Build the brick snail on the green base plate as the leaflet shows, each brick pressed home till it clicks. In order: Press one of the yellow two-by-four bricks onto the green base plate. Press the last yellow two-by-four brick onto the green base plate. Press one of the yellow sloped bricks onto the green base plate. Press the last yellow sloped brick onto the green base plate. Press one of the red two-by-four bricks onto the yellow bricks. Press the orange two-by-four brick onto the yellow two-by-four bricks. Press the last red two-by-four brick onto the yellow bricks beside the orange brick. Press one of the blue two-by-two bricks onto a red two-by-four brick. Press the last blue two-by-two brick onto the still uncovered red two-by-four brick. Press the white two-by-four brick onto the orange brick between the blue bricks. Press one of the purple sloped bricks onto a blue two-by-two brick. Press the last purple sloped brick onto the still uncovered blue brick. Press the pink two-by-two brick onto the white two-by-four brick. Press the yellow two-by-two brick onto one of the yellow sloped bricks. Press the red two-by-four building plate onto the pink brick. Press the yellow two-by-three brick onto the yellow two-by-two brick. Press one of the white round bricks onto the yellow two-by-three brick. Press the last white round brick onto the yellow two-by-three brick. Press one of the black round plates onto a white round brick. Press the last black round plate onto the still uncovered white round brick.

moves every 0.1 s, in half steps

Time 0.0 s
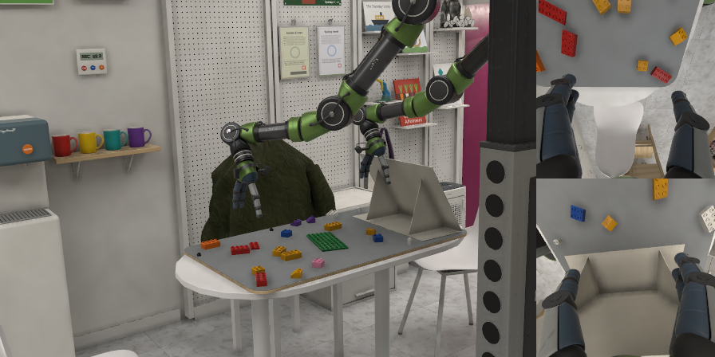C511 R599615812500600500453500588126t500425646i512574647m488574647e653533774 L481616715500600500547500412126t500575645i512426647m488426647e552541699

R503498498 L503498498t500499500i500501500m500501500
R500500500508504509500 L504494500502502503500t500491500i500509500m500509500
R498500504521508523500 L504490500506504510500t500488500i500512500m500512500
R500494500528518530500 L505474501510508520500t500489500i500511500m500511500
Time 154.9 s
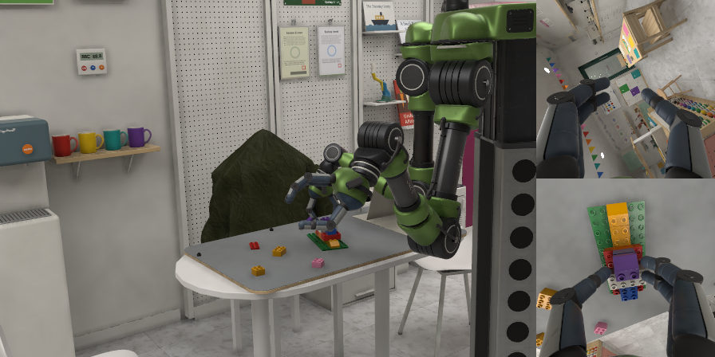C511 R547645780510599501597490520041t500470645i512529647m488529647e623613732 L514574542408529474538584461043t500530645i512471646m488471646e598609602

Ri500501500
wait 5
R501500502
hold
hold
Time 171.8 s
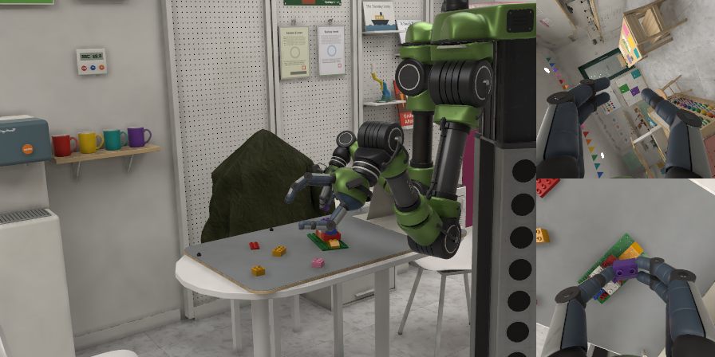C511 R548633786476596516547497588026t500479644i512521646m488522646e622613732 L514574543408529474538584461043t500530645i512471646m488471646e598609602

R505508431459556455500
R506510433469562460500
R507514435480572470500
R509518438490580483500t500514496m500487496
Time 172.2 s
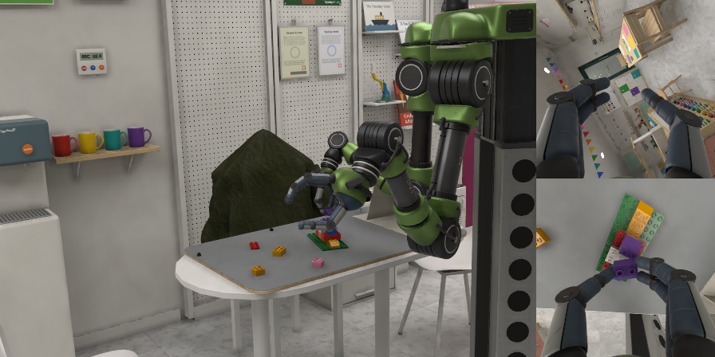C511 R549635774501600503575497566026t500478644i512521646m488522646e621613733 L514574543408529474538584461043t500530645i512471646m488471646e598609602

R511524444496584493500
R509528457499580498500
R506530471501568502500
R503522486501546502500
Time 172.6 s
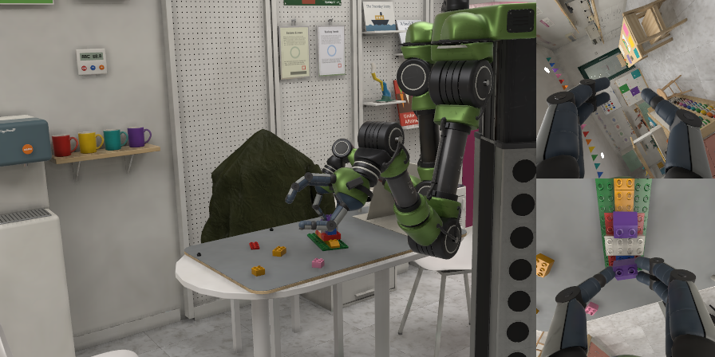C511 R550640767504600501596496528026t500478645i512521646m488522646e631613726 L514574542408529474538584461043t500530645i512471646m488471646e598609602

R501512495
hold
hold
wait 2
R504506500497502499500
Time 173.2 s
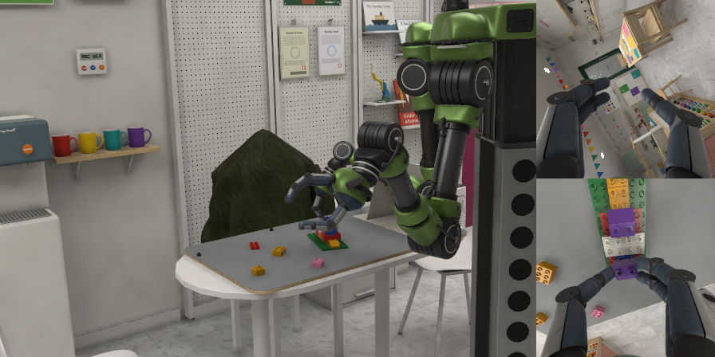C511 R550641767504600501598496522026t500478645i512521646m488522646e633612725 L514574542408529474538584461043t500530645i512471646m488471646e598609602

R505512501493504497500
R505514501
R504514502496504498500
R503514501
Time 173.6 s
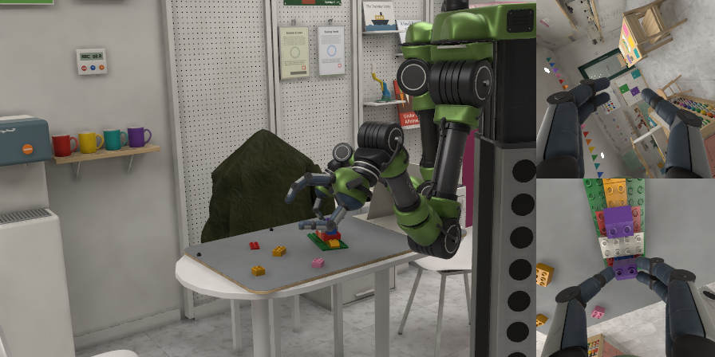C511 R551643767505600499598495520026t500478645i512521646m488522646e633612725 L514574542408529474538584461043t500530645i512471646m488471646e598609602

R503512501
R503512501
R503514501
R503516501
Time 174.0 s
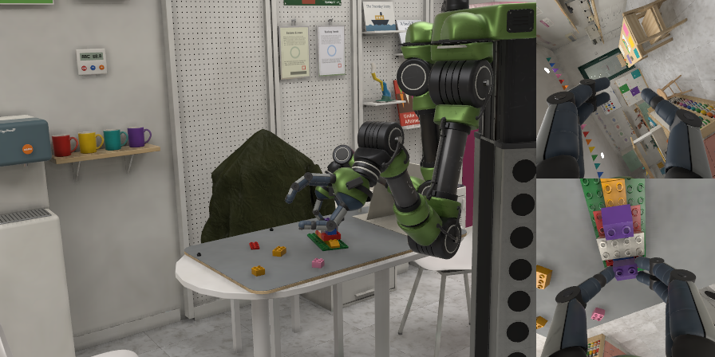C511 R551644767505600498598495519026t500478645i512521646m488522646e633612724 L514574542408529474538584461043t500530645i512471646m488471646e598609602

R503520501
R503524501
R503528501
R503528501t500515495i500487496m500488497
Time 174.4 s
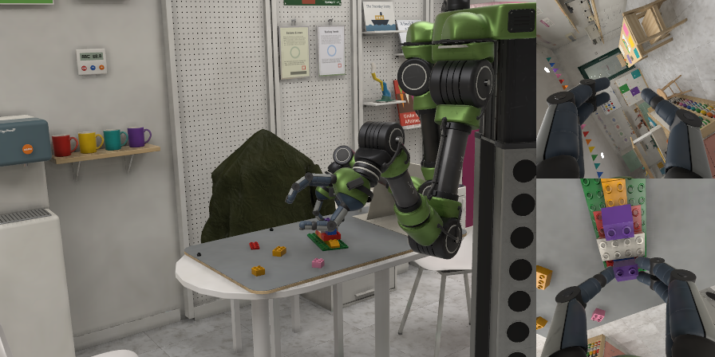C511 R551645767504600499598496519026t500479644i512521646m488522646e634612724 L515574542408529474538584461043t500530645i512471646m488471646e598609602

hold
R503512501
R503500501
R503498501
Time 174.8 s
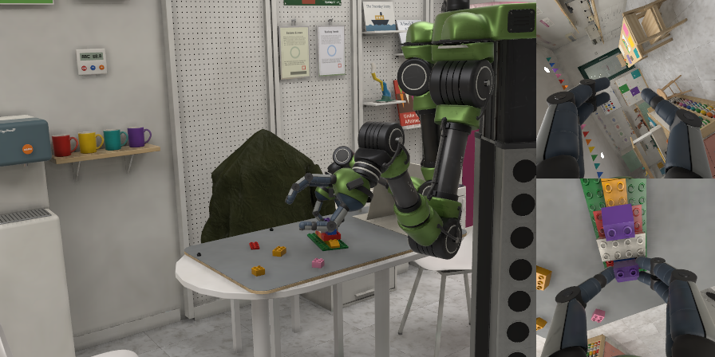C511 R551645767505600499598495519026t500480644i512522646m488523646e633612724 L514574542408529474538584461043t500530645i512471646m488471646e598609602

R503500501
hold
hold
R500502500501500497500
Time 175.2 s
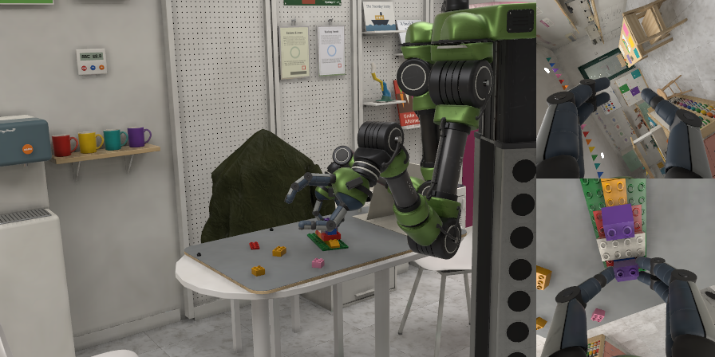C511 R551645767505600498598495519026t500479644i512522646m488523646e633612724 L514574542408529474538584461043t500530645i512471646m488471646e598609602

R498502501502502496500
hold
hold
hold
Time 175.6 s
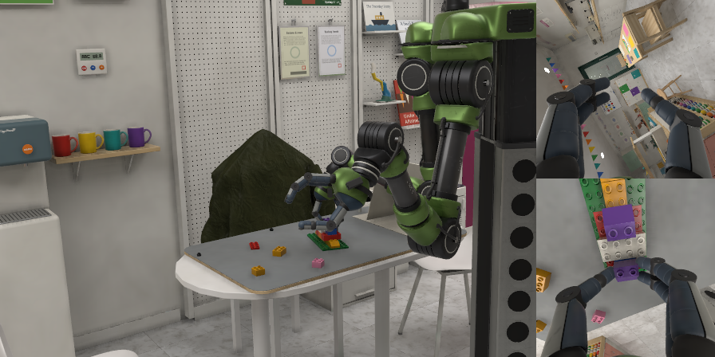C511 R550645767507600499598493518026t500479644i512522646m488523646e633612725 L514574542408529474538584461043t500530645i512471646m488471646e598609602

hold
Rt500511496i500489497m500490497
Rt500504499i500496499m500497499
Rt500499500i500501500m500501500
Rt500498500i500502500m500502500
Rt500497500i500503500m500503500
Rt500496500i500504500m500504500
Rt500494501i500505500m500505500
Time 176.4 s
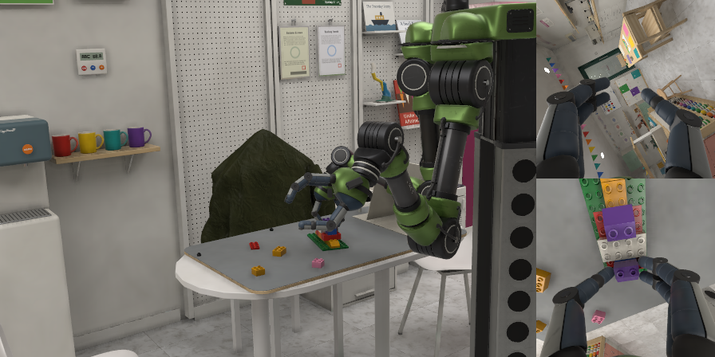C511 R550645767507600499598493518035t500475644i512526647m488527646e633612725 L514574542408529474538584461043t500530645i512471646m488471646e598609602

Rt500494501m500503500
hold
hold
R503498501
R503494501
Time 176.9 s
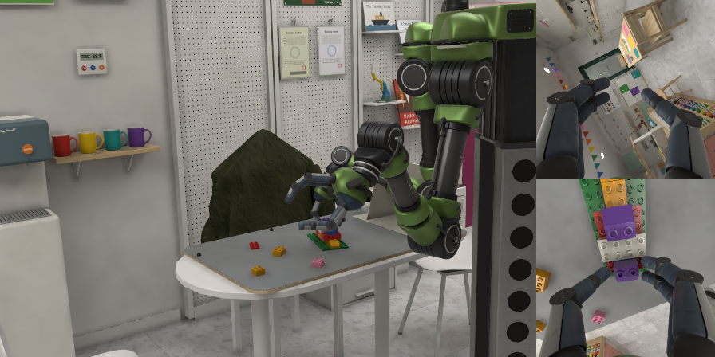C511 R550645767507600499598493518042t500470645i512529647m488529647e633612725 L514574542408529474538584461043t500530645i512471646m488471646e598609602

R503492501
hold
hold
hold
hold
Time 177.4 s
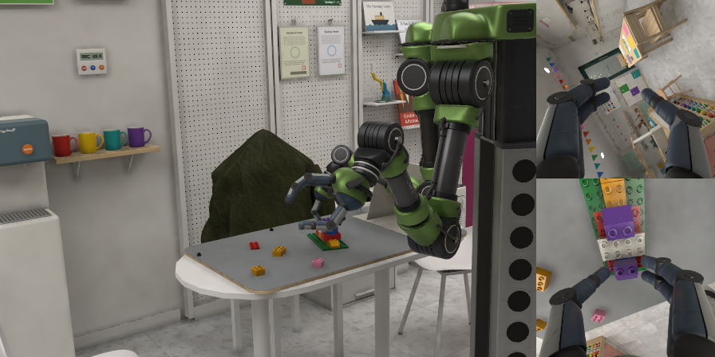C511 R550644767507600499598493518042t500470645i512529647m488529647e633612725 L514574542408529474538584461043t500530645i512471646m488471646e598609602

R503496501500496507500
R504494502501492513500
hold
R504496502501496509500
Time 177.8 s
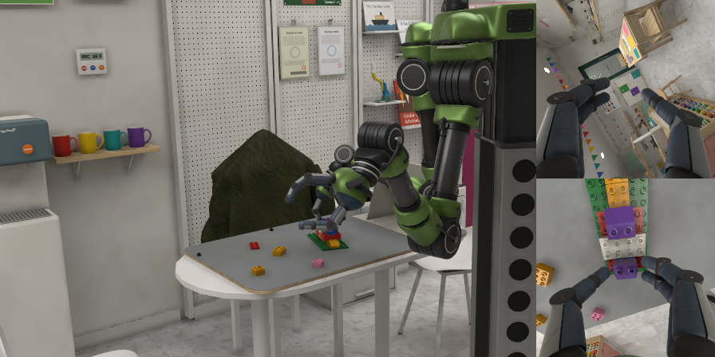C511 R551644767502600500598498521042t500470645i512529647m488529647e634612724 L514574542408529474538584461043t500530645i512471646m488471646e598609602

hold
hold
hold
Rt500504500i500496500m500496500
Rt500511500i500488500m500488500
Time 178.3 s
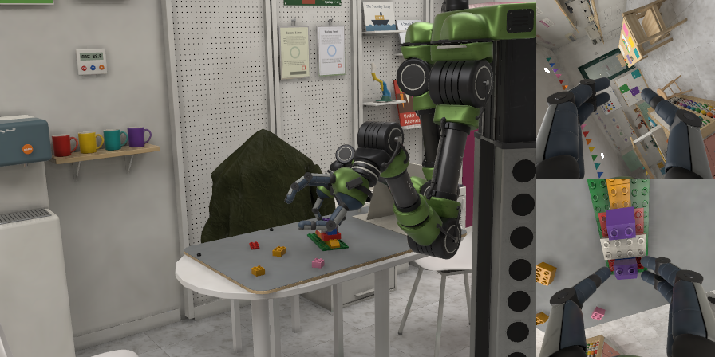C511 R550644767500600500598500522039t500472645i512528647m488528647e635612723 L514574542408529474538584461043t500530645i512471646m488471646e598609602

Rt500504499i500497499m500497499
Rt500502500i500498500m500498500
Rt500502499i500497499m500498499
Rt500510498i500491499m500492499
Rt500516495i500487497m500487497
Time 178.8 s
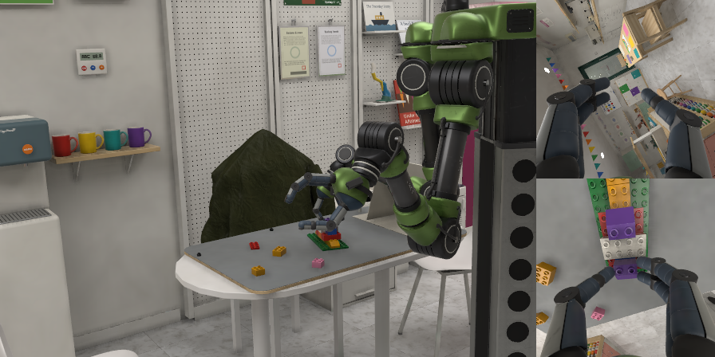C511 R551644767500600500598500522028t500477645i512522646m488522646e635612723 L514574542408529474538584461043t500530645i512471646m488471646e598609602

Rt500517494i500486496m500487496
Ri500486495m500487496
R501492502
R501486502
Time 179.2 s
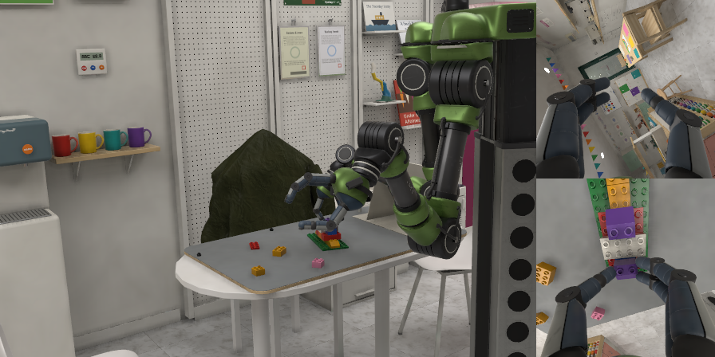C511 R551643767500600500598500522026t500479644i512522647m488521646e635612723 L514574542408529474538584461043t500530645i512471646m488471646e598609602

R501486502m500487496
hold
hold
hold
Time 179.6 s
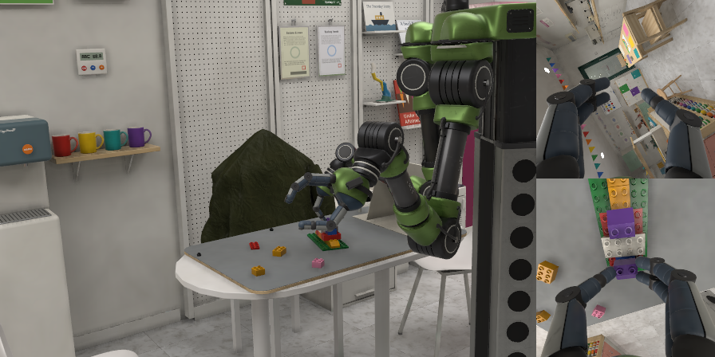C511 R551642767500600500598500522026t500479644i512522647m488521646e634612723 L514574542408529474538584461043t500530645i512471646m488471646e598609602

R503498501
hold
R502502499501500497500
R502508499503500493500
R499512498503500493500
R500512500503500493500
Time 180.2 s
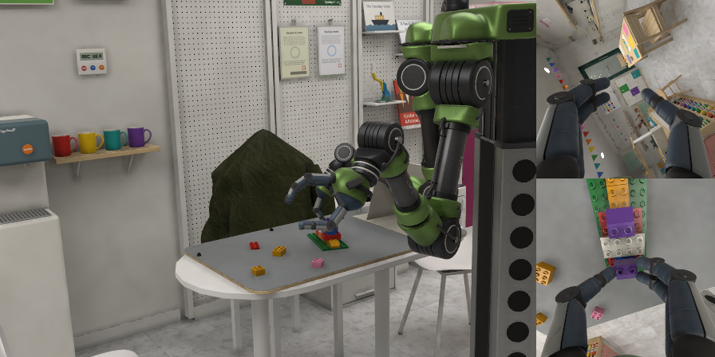C511 R551643767503600501598497522026t500479644i512522647m488521646e634612724 L514574542408529474538584461043t500530645i512471646m488471646e598609602

R502512499
R503514501
R503516501
R504518500
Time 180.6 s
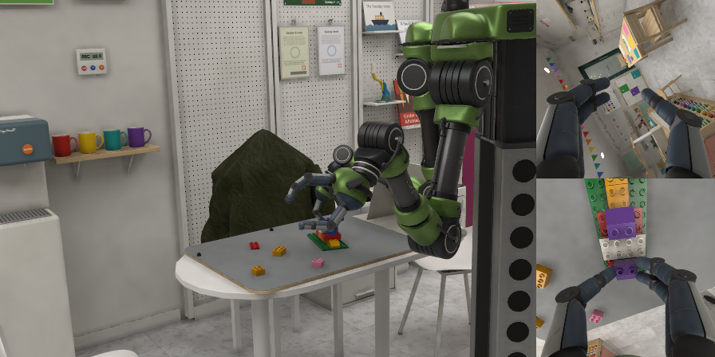C511 R550644767504600502598495522026t500479644i512522646m488522646e634612724 L514574542408529474538584461043t500530645i512471646m488471646e598609602

R504522500
R504524500
R504524500
hold
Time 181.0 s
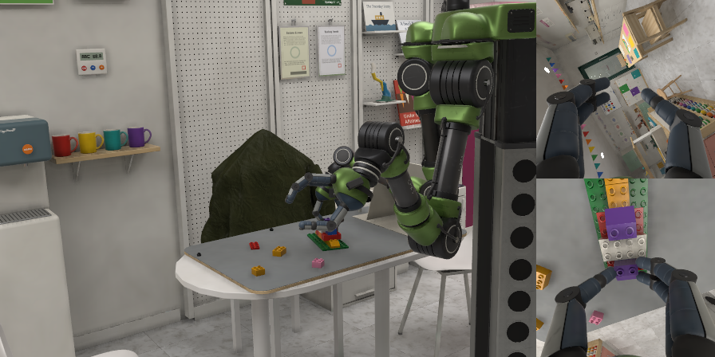C511 R550645767504600502598496522025t500479644i512522646m488522646e635612724 L514574542408529474538584461043t500530645i512471646m488471646e598609602

R504516500
R503504501
R503500501
R503500501
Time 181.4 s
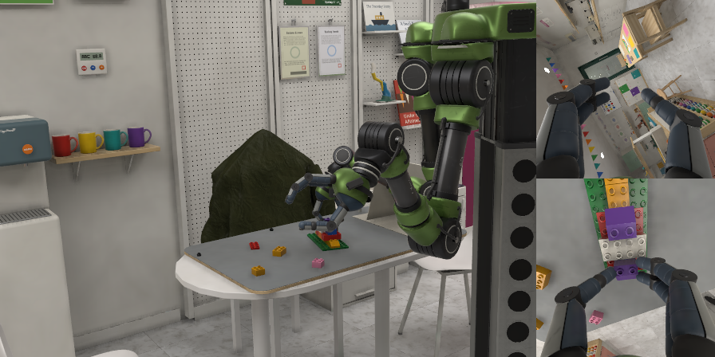C511 R550645767504600502598495522026t500479644i512522646m488522646e634612724 L514574542408529474538584461043t500530645i512471646m488471646e598609602

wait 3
R503500501t500508498i500493498m500493498
R503498501t500501500i500500501m500500501
Rt500499500i500502500m500502500
Rt500497500i500503500m500503500
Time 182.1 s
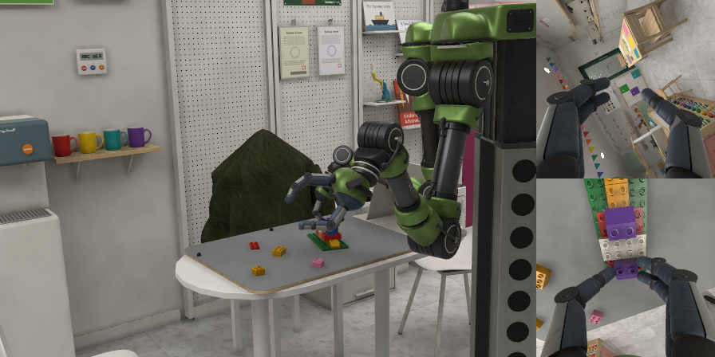C511 R550645767505600502598495522029t500477644i512524647m488523647e634612724 L514574542408529474538584461043t500530645i512471646m488471646e598609602

Rt500497499i500503499m500504499
Rt500497500
Ri500503500
Rt500497501m500502500
R500486496498498501500t500496501i500503500m500503501
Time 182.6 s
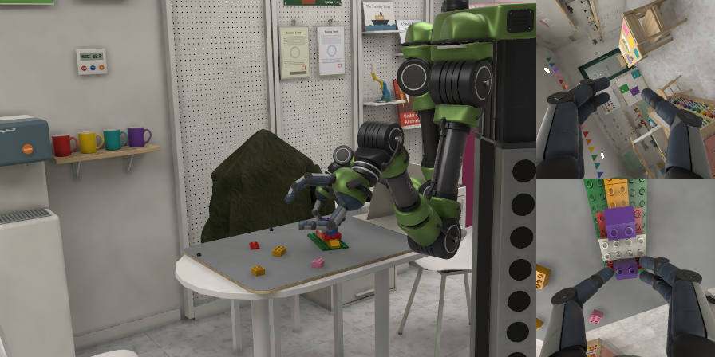C511 R551645767505600502598495522036t500474644i512527646m488527646e634612724 L514574542408529474538584461043t500530645i512471646m488471646e598609602

R498462489498496501500t500496501i500502500
R491442470499488503500
R485434444501474502500
R477442420498462501500
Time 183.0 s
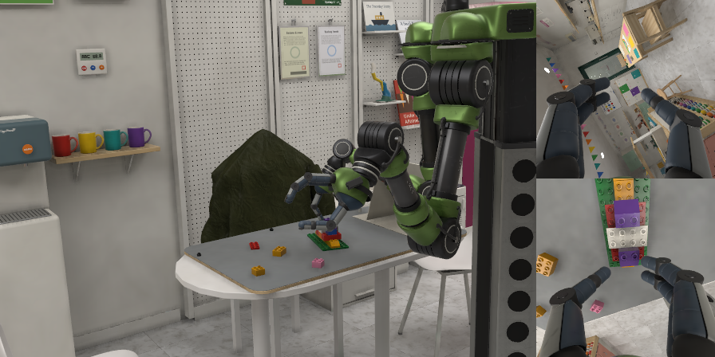C511 R549637763503600502596496528042t500470645i512529646m488529647e633612726 L514574542408529474538584461043t500530645i512471646m488471646e598609602

R473456402498456501500t500499500
R470470392497454502500
R467484387497454502500
R467494384497452502500
